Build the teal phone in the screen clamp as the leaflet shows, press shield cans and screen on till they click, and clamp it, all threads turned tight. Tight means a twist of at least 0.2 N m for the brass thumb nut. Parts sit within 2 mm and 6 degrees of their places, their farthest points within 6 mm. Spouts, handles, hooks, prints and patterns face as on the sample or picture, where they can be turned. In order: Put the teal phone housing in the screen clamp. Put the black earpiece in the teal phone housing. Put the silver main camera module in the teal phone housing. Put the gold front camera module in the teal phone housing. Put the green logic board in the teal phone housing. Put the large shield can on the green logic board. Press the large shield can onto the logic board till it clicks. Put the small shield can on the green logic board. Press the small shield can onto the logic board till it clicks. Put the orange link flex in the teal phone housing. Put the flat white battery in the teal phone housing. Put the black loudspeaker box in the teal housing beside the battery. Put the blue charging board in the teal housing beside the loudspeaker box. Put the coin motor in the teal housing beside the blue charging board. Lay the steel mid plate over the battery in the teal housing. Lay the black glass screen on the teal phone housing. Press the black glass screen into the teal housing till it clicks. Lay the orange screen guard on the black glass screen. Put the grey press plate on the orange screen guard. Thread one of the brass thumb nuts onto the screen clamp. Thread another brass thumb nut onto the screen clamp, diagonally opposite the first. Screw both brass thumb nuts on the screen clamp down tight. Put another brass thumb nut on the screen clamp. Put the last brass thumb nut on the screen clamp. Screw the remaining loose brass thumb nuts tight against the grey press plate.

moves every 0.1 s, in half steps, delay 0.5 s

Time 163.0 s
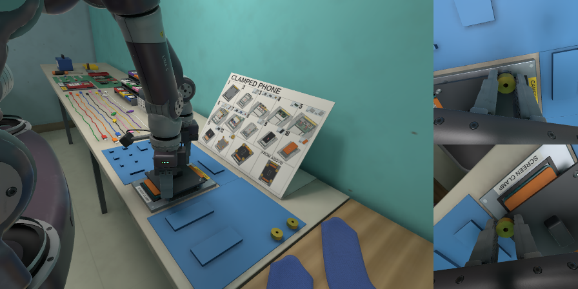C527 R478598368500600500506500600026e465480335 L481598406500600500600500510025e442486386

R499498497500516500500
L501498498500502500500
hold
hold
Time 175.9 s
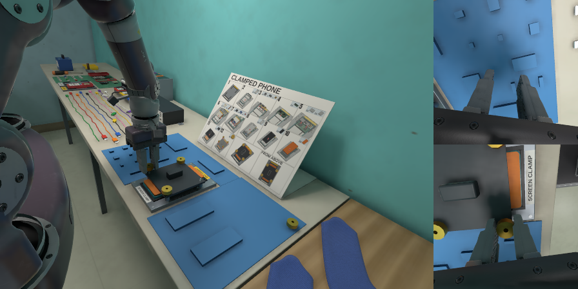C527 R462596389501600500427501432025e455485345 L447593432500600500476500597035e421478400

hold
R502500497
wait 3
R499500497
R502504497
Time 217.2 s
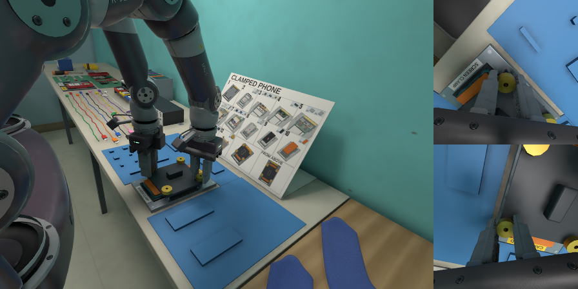C527 R499598383500600500414500551024e476489342 L462598390501600500533500594025e434477378

R501498498500500500511 L497498501500500500510
hold
hold
hold
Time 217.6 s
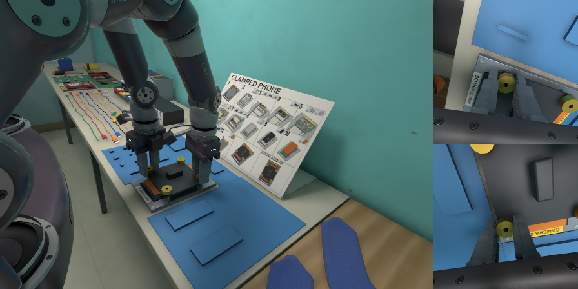C527 R499598383500600500441500581024e476489342 L462598389500600500565500576025e434477378

R498500499500490500500 L498498499502492501500
R497498498500450500500 L498498499502456501500
R498498499500406500500 L498498499500416500500
R498498499501386498500 L498498499500398500500
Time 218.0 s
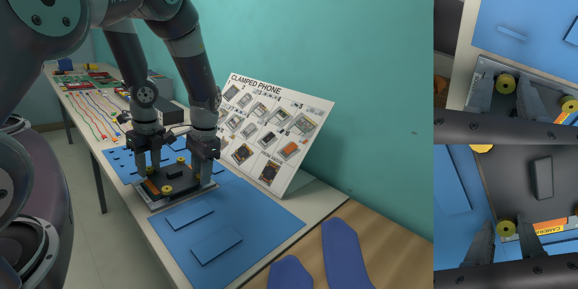C527 R499598383500600500442500581035e476489342 L461598390500600500565500576035e434477378

R498498499501382498500 L498498499500394500500
R499498497500380500500 L499498497500394500500
R499498497500380500500 L499500497500394500500
R498498499500382500500 L500500500500394500500
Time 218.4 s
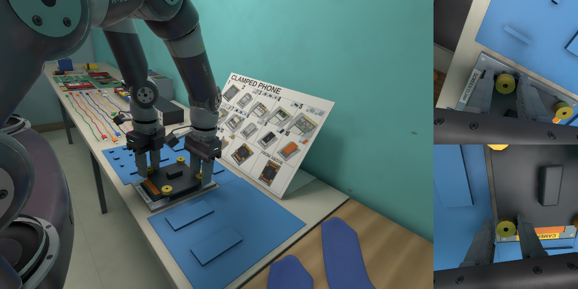C527 R499598383500600500423500564035e476489342 L461598390500600500546500589035e434477378

R498498499498382499500 L500498500500394500500
R498498499500382500500 L498498499501394498500
R498498499500382500500 L499498497501394498500
R501498498501382498500 L499498497500394500500
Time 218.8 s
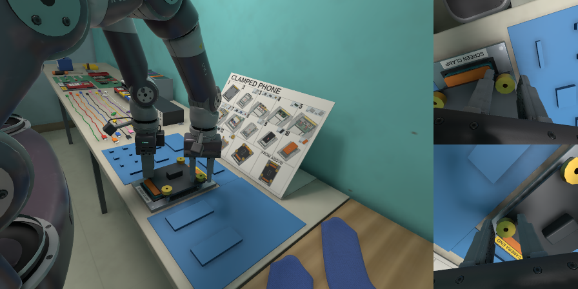C527 R499598383500600501405500470035e476489342 L461598390500600500460500592035e434477378

R501498498501382498500 L498498499500396500500
R499498497500380500500 L498498499500396500500
R498498499500384500500 L498498499500398500500
R498498499500400500500 L499498497500410500500
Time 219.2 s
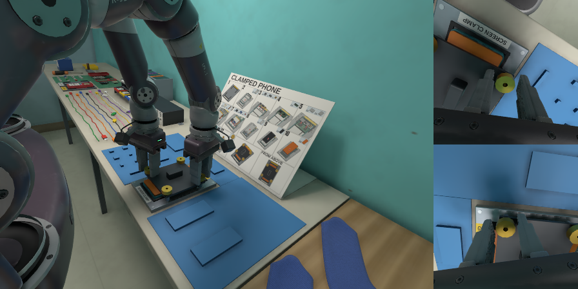C527 R499598383500600500463500407035e476489342 L461598390500600500407500536035e434477378

R498498499500422500465 L499498497500430500465
R498498499500456500500 L498498499500462500500
L500498500501488498500
hold
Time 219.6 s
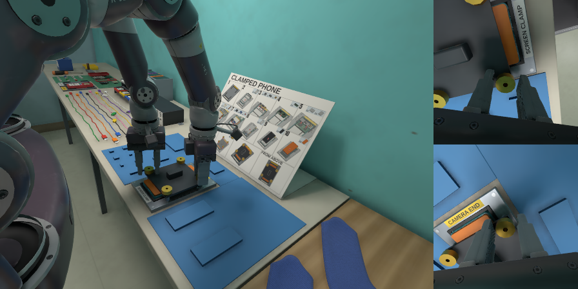C527 R499598383501600500548500412035e476489342 L461598390500600500408500460035e434477378

R499500497500508500500 L498498499500506500500
R499500497500548500500 L498498499500540500500
R499500497500590500500 L498498499500578500500
R499500497500608500500 L498498499500596500500
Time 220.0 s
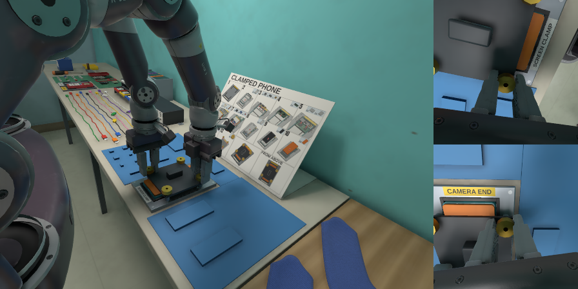C527 R499598384501600500577500436025e476489342 L461598390500600500426500432024e434477378

R499500497500612500500 L498498499500598500500
R499500497500612500500 L498498499500598500500
R499500497500612500500 L498498499500598500500
R499500497500612500500 L498498499500598500500
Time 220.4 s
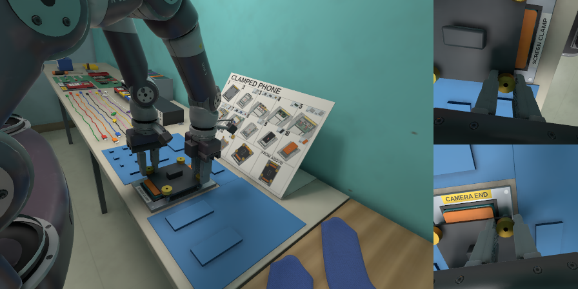C527 R499598384501600500550500414025e476489342 L461598390500600500410500456024e434477378

R499500497500614500500 L498498499500598500500
R499500497500614500500 L498498499500598500500
R499500497500614500500 L498498499500598500500
R498500499500612500500 L498498499500598500500
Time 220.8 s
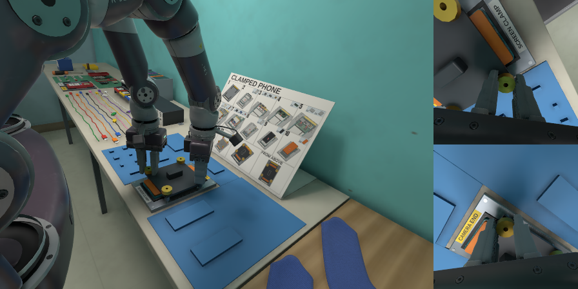C527 R499598383500600500470500405025e476489342 L461598390500600500404500527024e434477378

R498500499500612500500 L498498499500598500500
R500500500500612500500 L498498499500600500500
R500500500500610500500 L498500499500598500500
R500500500500588500500 L500500500500578500500
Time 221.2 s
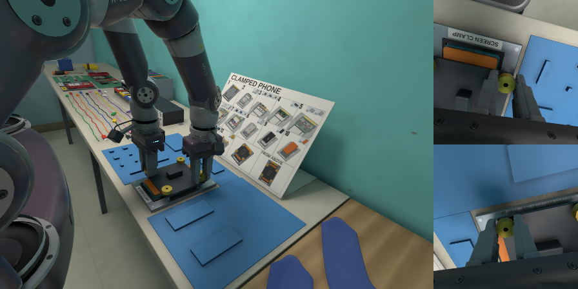C527 R499598383500600500408500460024e476489342 L461598390500600500447500585024e434477378

R500500500500560500500 L500500500500552500500
R499498497500532500500 L498498499501526498500
hold
L498498499502502501500
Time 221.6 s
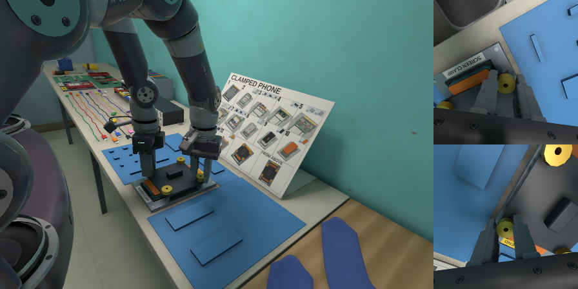C527 R499598383500600500405500530024e476489342 L461598390500600500507500600026e434477378

hold
hold
R501498498501530498500 L498498499500528500500
R501498498501554498500 L498498499500552500500
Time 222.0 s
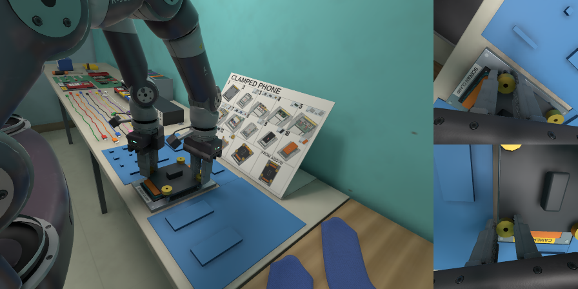C527 R499598383500600500422500563026e476489342 L461598390501600500538500592025e434477378

R499498497500542500500 L500498500500540500500
hold
hold
hold
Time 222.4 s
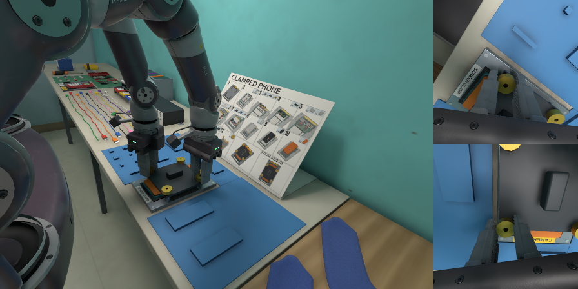C527 R499598383501600500427500569026e476489342 L461598390500600500546500589025e434477378

R501498498500500500510 L501498498501504498511
hold
hold
hold
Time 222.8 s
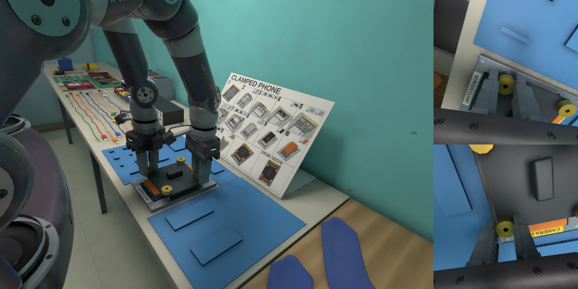C527 R499598383501600500441500581025e476489342 L461598390500600500560500580024e434477378

R497488498 L498490499
R497472498 L498474499500498500500
R499446487 L495450504500490500500
R501420472 L493426512500478500500
R501420446500498500500 L489424524500460500500
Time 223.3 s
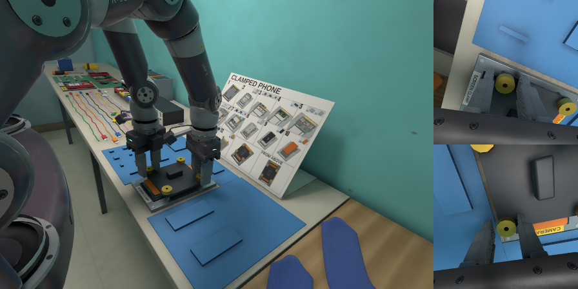C527 R499598383500600500442500581035e476489342 L461598390500600500561500579035e434477378

R500442417500496500500 L486440534499440502500
R501468401500496500500 L482464543499426502500
R503490398497496501500 L482482548500420500500
R502506414497496501500 L481494549502420501500
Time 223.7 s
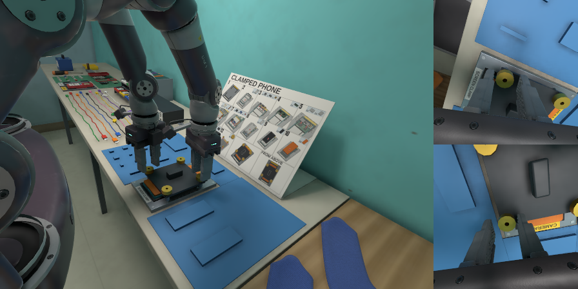C527 R499590382501600500441500581035e474482336 L461590391501600500557500582035e427470376

R501512442 L482498550502420501500
R500512467 L483502546500424500500
L482506540500432500500
L485508531502448501500
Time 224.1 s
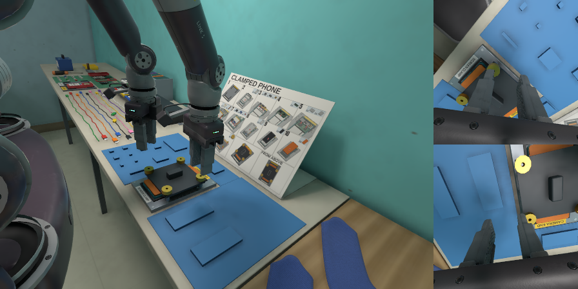C527 R499579364501600501440499580035e472471322 L458579399501600500514500599035e420466378

R497498498 L492510521502464501500
L495510511500480500500
L498504503500492500500
L498500499
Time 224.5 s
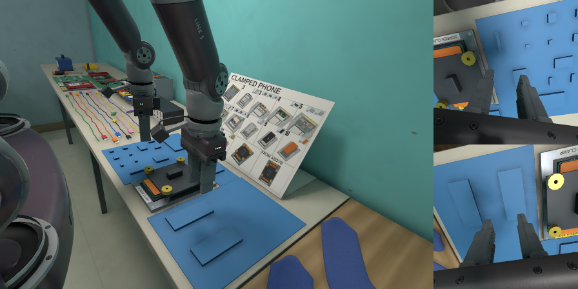C527 R500581354500600501438500579035e473470319 L454579408501600500463500593035e419467382

hold
L498498499
hold
hold
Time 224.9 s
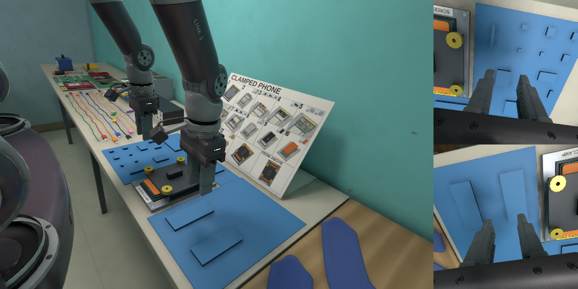C527 R499582353501600500438500579035e472470319 L452582414500600500437500578035e420469386

hold
hold
hold
hold
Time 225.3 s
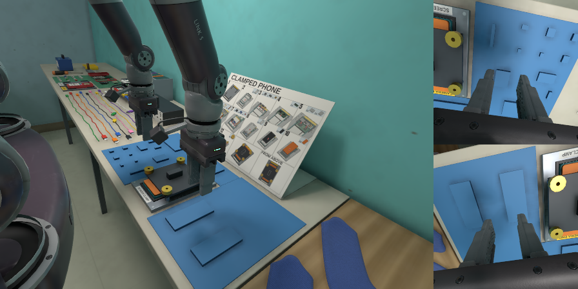C527 R499582353501600500438500579035e472470319 L452582414500600500437500578035e420469386

hold
hold
hold
hold
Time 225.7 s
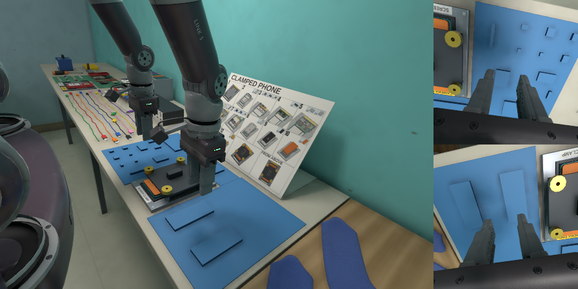C527 R499582353501600500438500579035e472470319 L452581414500600500437500578035e420469386

done
